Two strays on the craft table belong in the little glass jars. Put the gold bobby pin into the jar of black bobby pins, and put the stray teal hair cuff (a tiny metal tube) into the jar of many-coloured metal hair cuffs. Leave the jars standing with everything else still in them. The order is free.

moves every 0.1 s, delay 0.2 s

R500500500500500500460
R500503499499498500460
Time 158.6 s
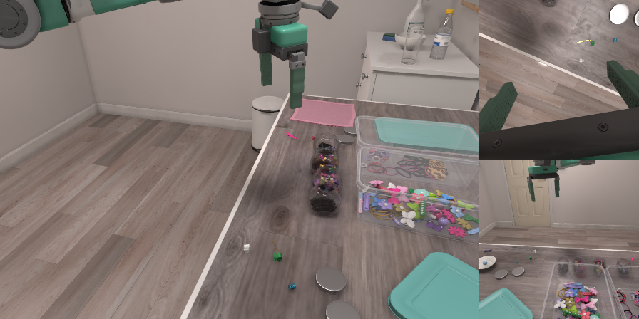C532 R518559404507600505537502407110e461513469

R500507499498496501460
R500515497497492502460
R500522495495487502460
R499528494494484502474
R499531494493482503500e500520503
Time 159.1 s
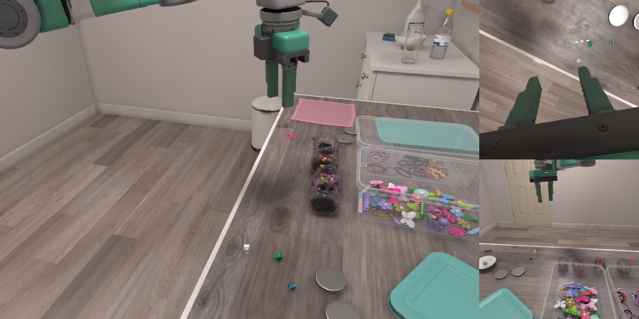C532 R518565403505600501547499412027e462517469

R499532493493482503500
R500532493493482503500
R499532494492482503500
R500532494492481503500
R499532494493481503500e495523505
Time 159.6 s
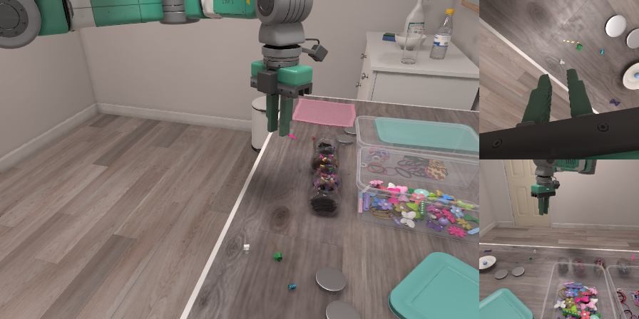C532 R518580400501599490572492431020e461529471

R500531493493482503500e495521504
R500531493493482503500
R499531494493482503500
R499531494493482502500
R499532494492482502500
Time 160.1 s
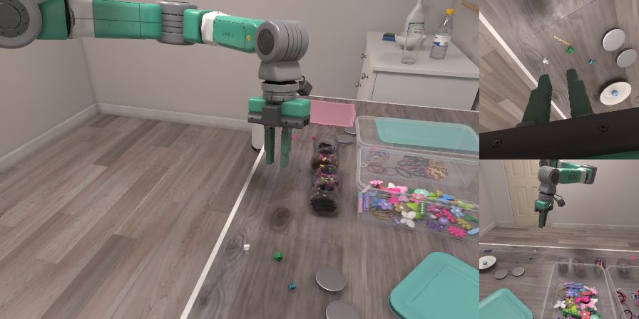C532 R518596396501597478591490459020e458541473

R500532494492481503500e490525504
R500532494493481503500
R500531495493482503500
R499532494493482503500
R499532494493482503500
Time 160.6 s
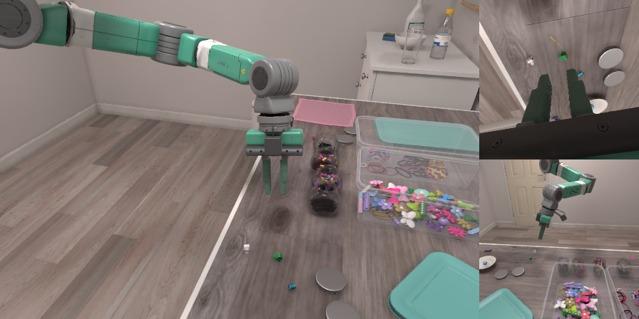C532 R518612393505594466599491491020e453554474

R500532494493482503500
R499531496493482503500e486524500
R499531496493482502500e486523500
R500525496494485502500
R500518497496490501500
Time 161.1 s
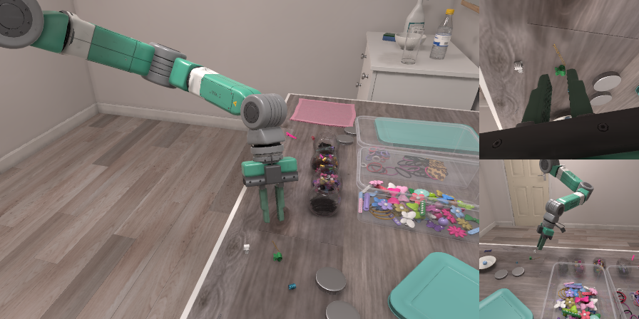C532 R517628391513590457597498524020e446567474

R501509499498495500500
R500503500499498500500
hold
hold
R500501499
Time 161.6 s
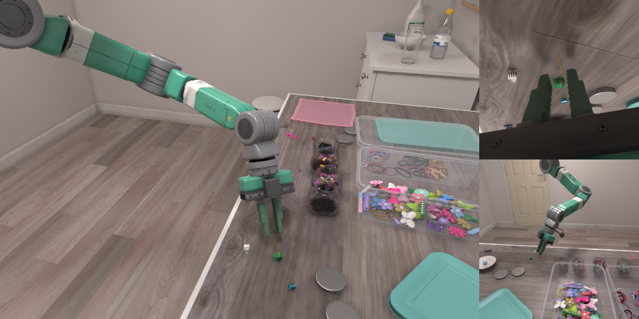C532 R517633390516588455594500533020e444572473

R501506498
R503511496
R503514495
R503514495
R502511498
R501506499
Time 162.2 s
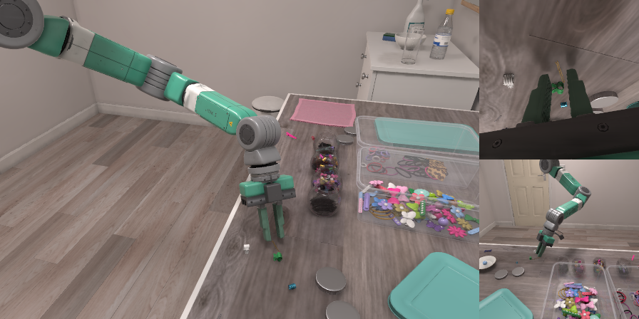C532 R518638388515588455594500533020e444574470

R500502500
hold
hold
R500501500500500500480
hold
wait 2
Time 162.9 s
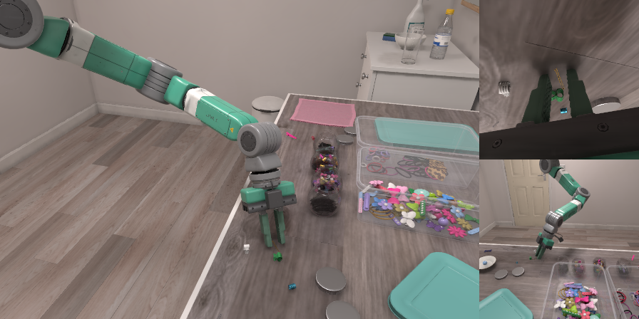C532 R519640388516588455594500533011e444574470

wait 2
R499499502
R498495504
R498486508502501499500
R500478511505502498500e504483511
R504471513509505496500e511474509
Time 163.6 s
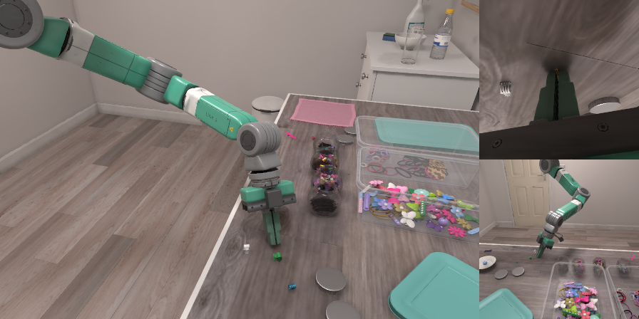C532 R518638389516588455594500533002e444574472

R508468513513507495500e517469505
R513467512515509494500e520466501
R517470513517510493500
R520472515517510493500
R522474516517509493500
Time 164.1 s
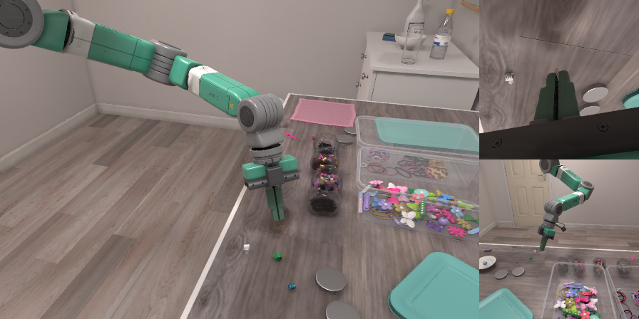C532 R523622396520594474597485519002e451558474

R523477518517509493500
R525480520517510493500
R526483522518510493500
R528486522518510492500
R528490522517509492500e510480490
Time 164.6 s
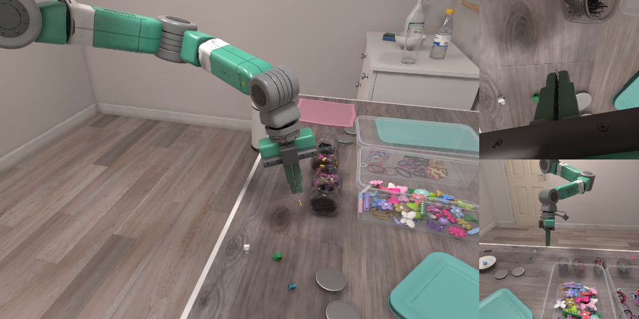C532 R533612405528596496596472498002e459545470

R528494522517509493500e509483489
R528499522516509493500e508487489
R525504519515509493500
R518507515512507494500
R512507510508504496500
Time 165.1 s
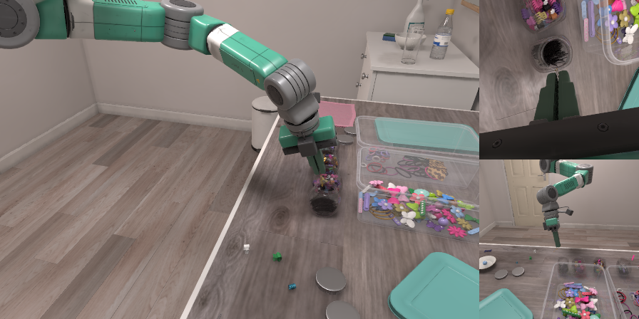C532 R548609417541589519589465471002e464537465

R506505505504502498500
hold
hold
hold
hold
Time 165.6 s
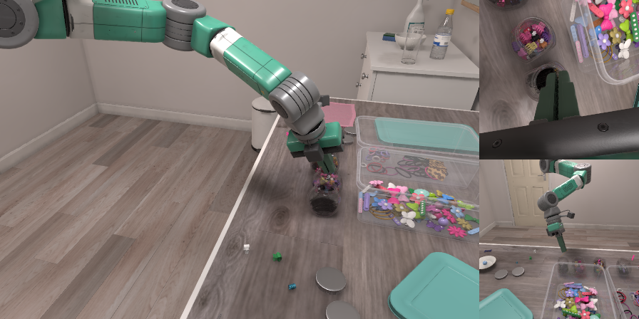C532 R551611419545586524586464465002e465538463

R499504500
R499510499
R500516499
R500520499
R500520500
R500516501
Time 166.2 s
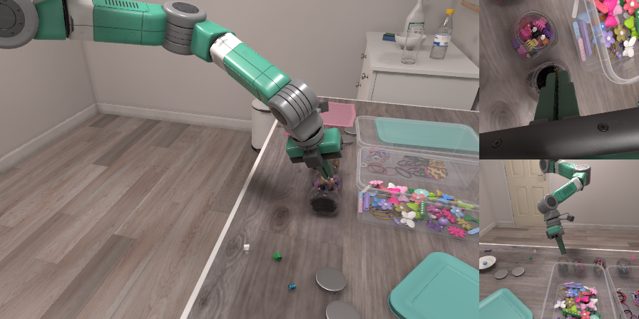C532 R551617419545586524587464465002e465541462

R500511500
R500507500500500500510
hold
hold
hold
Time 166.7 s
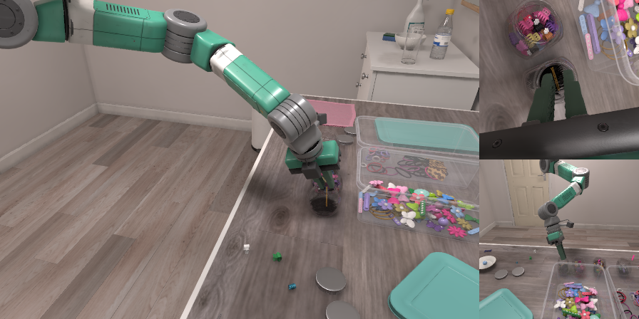C532 R551622419545586524586464465012e464544461

hold
hold
hold
hold
hold
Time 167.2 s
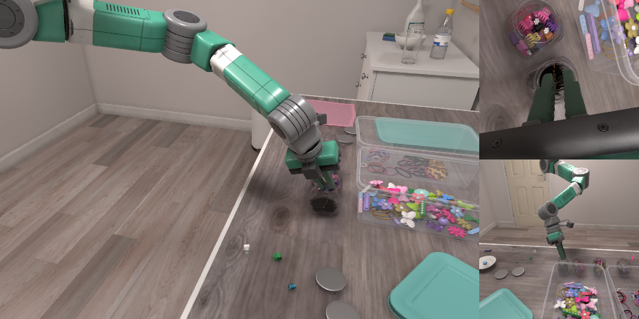C532 R551622419545586524586464465012e464544461

hold
R500495500
R500490499
R498484496501502500500e502487502
R495481489502504501500
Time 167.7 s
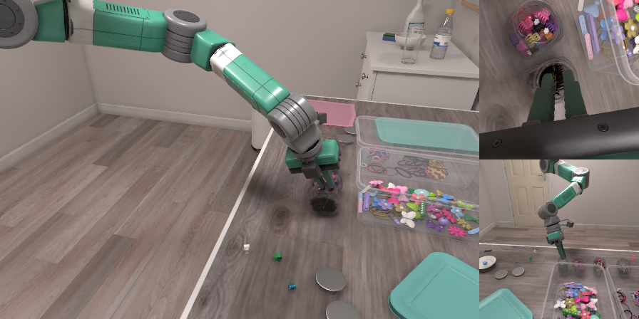C532 R551620419545586524586464465012e464543461

R489484476504508502500
R484491464506513503500
R479500456507516504500
R478505453507517504510e509496478
R477509452508517504500e510499472
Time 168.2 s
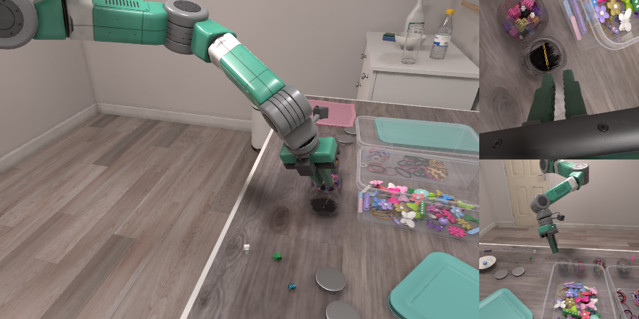C532 R545614406546586523580471448012e467538457

R477512452508518504500e509500471
R477515452508518504500e508503469
R478516453508518504500e507505467
R479518454507517504500e506507465
R479520455507518504500
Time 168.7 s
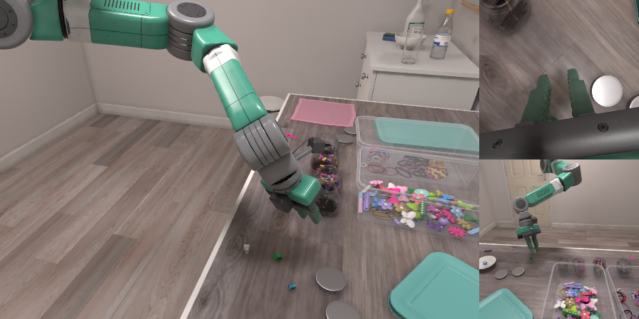C532 R533621379547586520559486421022e472539443

R480523458507517504500
R482524463507516504500
R486520472505512503500
R491514483503508502500
R496507492502504501500
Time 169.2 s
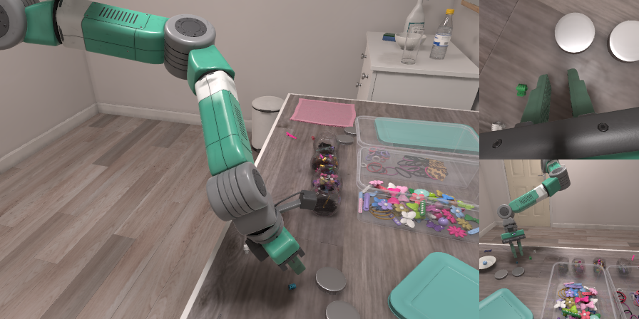C532 R525631362547587518539498408022e473544426

hold
hold
hold
hold
R503505501
R505509502500501500500
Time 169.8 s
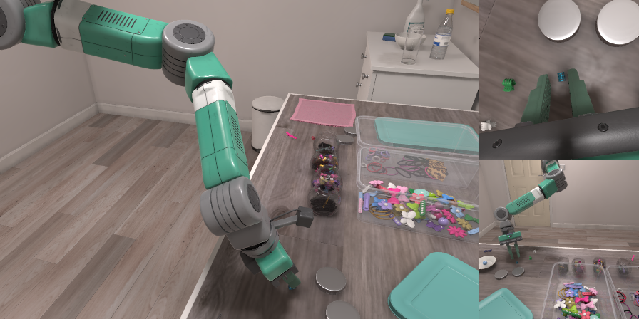C532 R524633360546587518535500406022e472545424

R505513502
R504513501
R502511500
R501507500
hold
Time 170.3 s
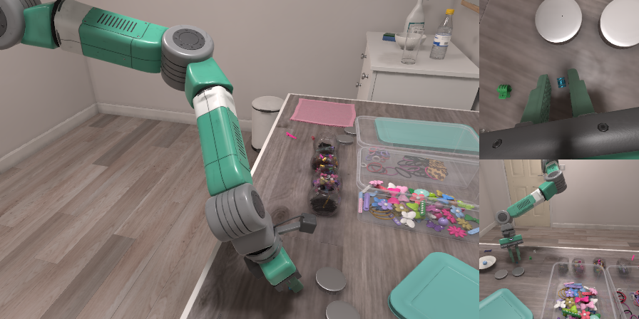C532 R526638361546587517534500406022e472548423

hold
hold
R500500500500501500497
hold
R500500500500500500497
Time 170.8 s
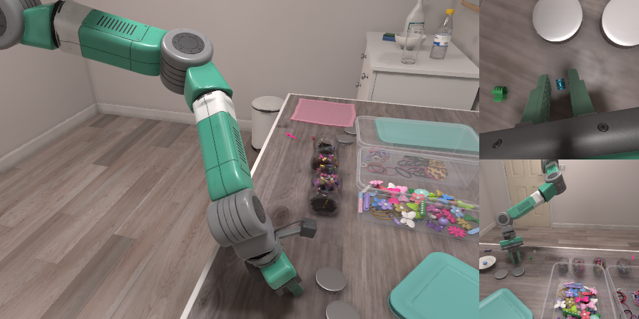C532 R526639360547587517534500406019e472549423

hold
R500500500500500500497
R500500500
R500500500500500500497
hold
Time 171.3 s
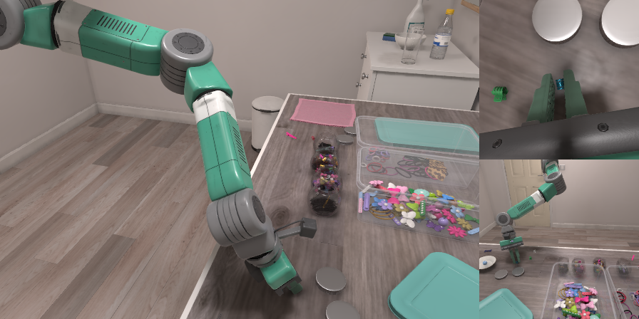C532 R526639361547587517534500406010e472549423

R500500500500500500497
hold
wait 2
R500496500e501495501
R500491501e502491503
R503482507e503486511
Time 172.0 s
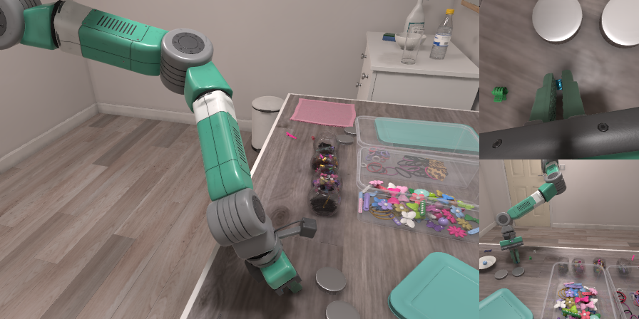C532 R526639361547587517534500406009e472548423

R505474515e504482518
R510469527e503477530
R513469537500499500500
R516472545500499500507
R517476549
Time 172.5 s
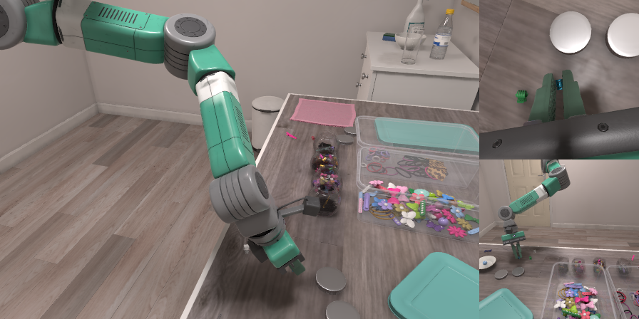C532 R529628368547587517534500406010e473539433

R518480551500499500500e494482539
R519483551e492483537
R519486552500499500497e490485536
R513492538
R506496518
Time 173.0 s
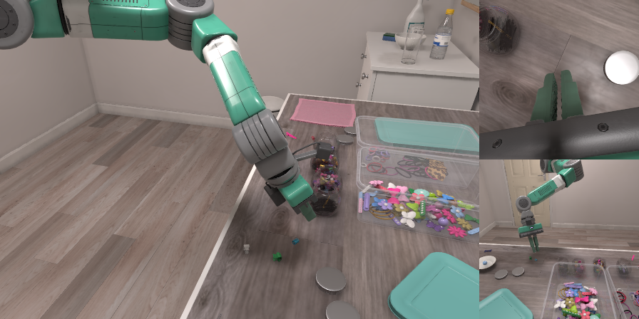C532 R538616395547587517535500406004e469531453

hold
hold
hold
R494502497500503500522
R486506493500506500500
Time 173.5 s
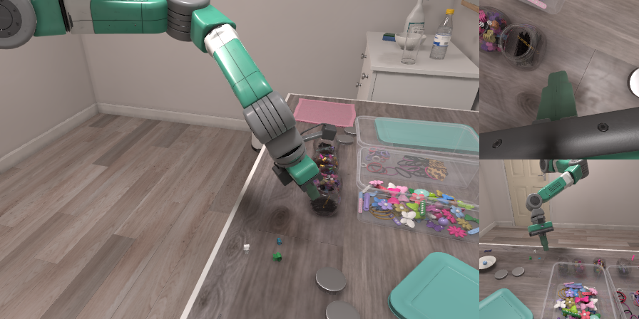C532 R540615400547587518535500407000e468530456

R474515488500511501500
R467524484500515501500
R465532483500517502500
R468535484500517502500
R477529488499513501500
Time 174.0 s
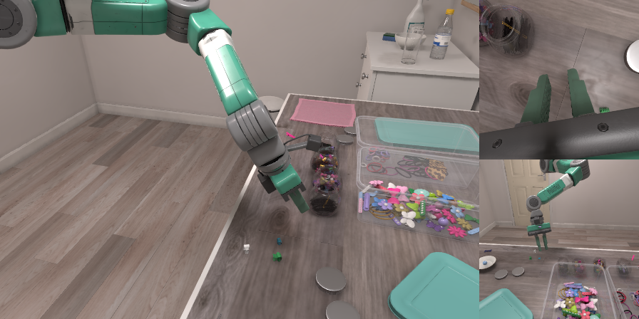C532 R529622395548587510519500402022e467533459

R485520492499509500500
R493511497
R498504499500502500500
hold
hold
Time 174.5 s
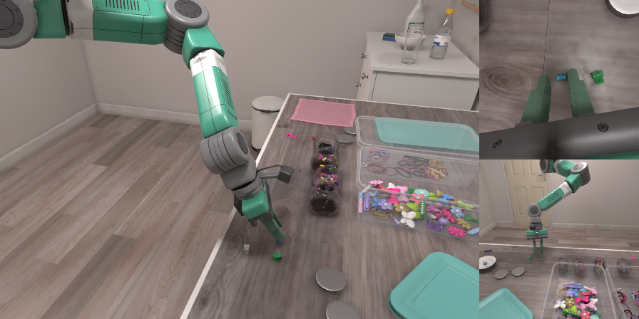C532 R520633390548588501502500400022e466538460

hold
R503503500
R505508500
R505512500
R504513500
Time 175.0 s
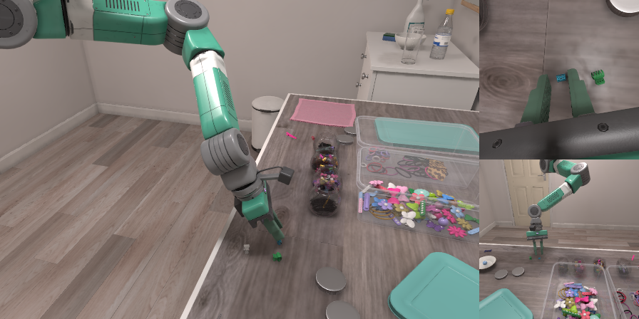C532 R521635390548588501502500400022e466539459

R503510499
R502507499
hold
hold
hold
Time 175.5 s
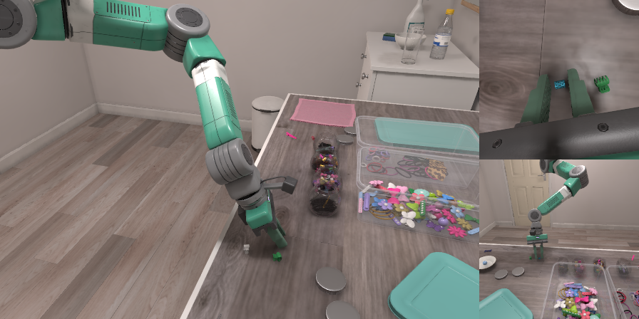C532 R523639390548588501502500400022e466542458

R500500501500500500497
hold
R500500500500500500497
hold
R500500500500500500497
hold
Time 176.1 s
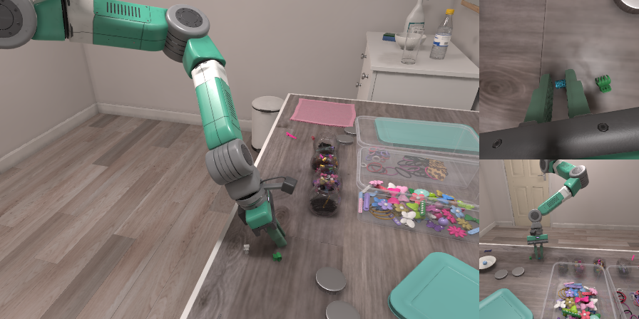C532 R523639390548588501502500400017e466542458

R500500500500500500497
hold
R500500500500500500497
R500500500
hold
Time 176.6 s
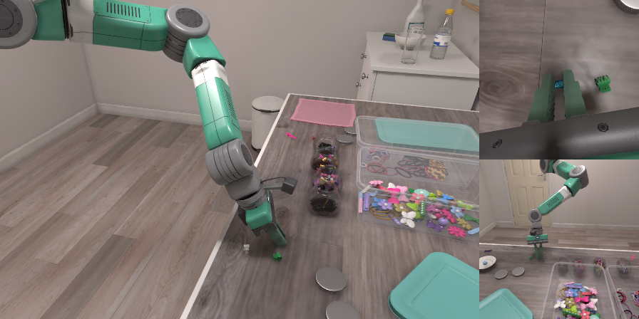C532 R523639390548588501502500400012e466542458

hold
R500496500
R501491501e501490502
R503481506
R506473512
R512467522
R518466531
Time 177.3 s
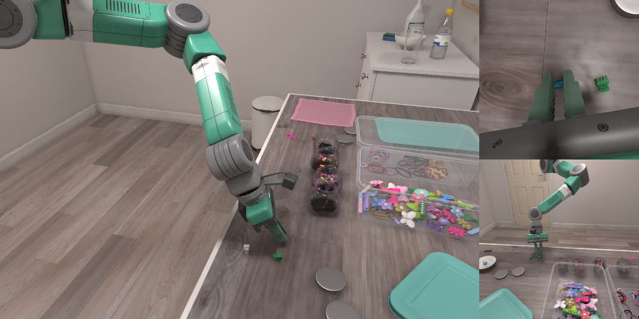C532 R523634392548588501502500400012e466537460

R522469538
R523473542
R525478545
R526481547500499499500e487482520
R527485547e488486517
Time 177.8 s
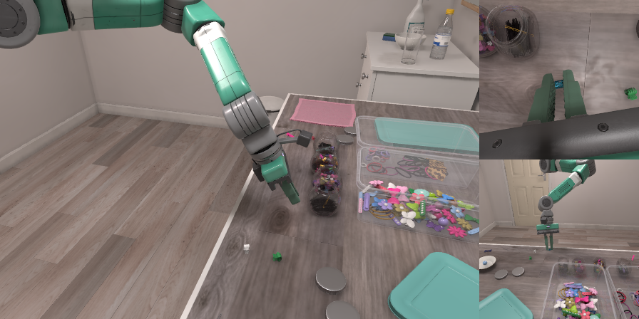C532 R534618411548588501502500400012e460525472

R527488547e490489513
R527491548
R527492549500500499500
R527495550
R527499549500499499500
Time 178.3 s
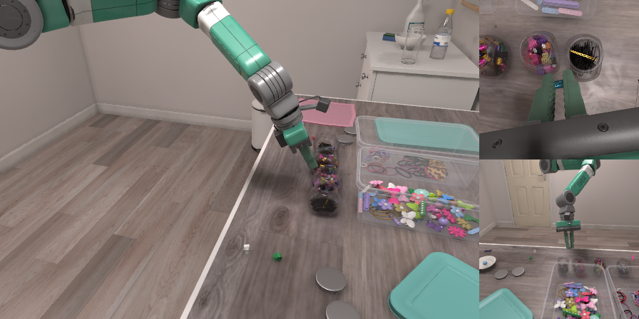C532 R547612436549587501503500400012e455520479

R526503547e498511503
R524507543e501513500
R518508532
R512507521
R506504510
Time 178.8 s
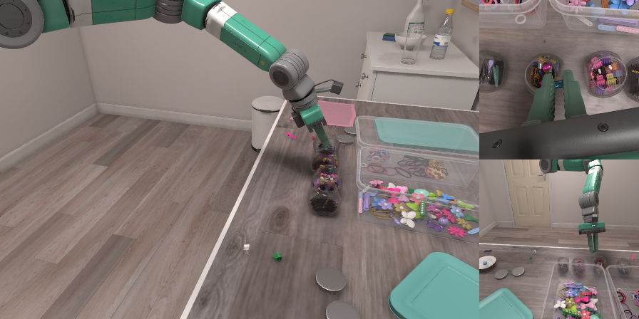C532 R558613457549587501504499400012e455527480

hold
hold
hold
R500504500
R499509500
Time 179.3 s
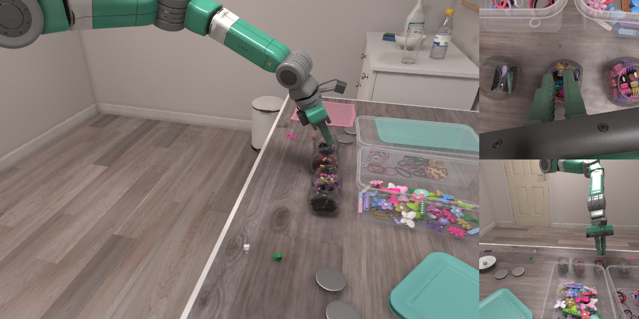C532 R561615461550587502504500400012e455529480

R499514500
R500515500
R500512500
R500507499500500499505
hold
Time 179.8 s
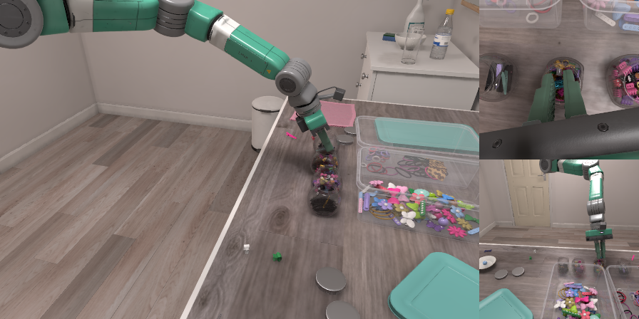C532 R560621460550587502504500400012e455533479

R500501500500500500500
hold
hold
hold
R500495500
R499489500
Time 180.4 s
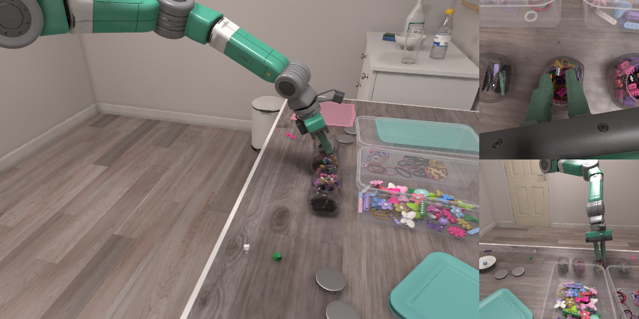C532 R560621460550587502504500400017e455533479

R496480499501500500500
R491472498502500500540e494474509
R482464497503499500540e490463512
R474460495503499500540e486457514
R469459494504499500538
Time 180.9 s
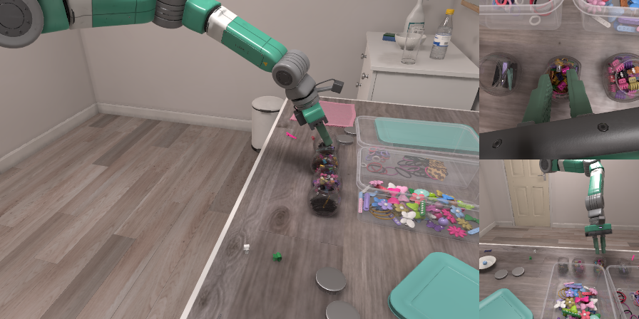C532 R555608459550586505504503400052e453523482

R470462494504499500500
R476470495504499501500
R483480497
R492490498
hold
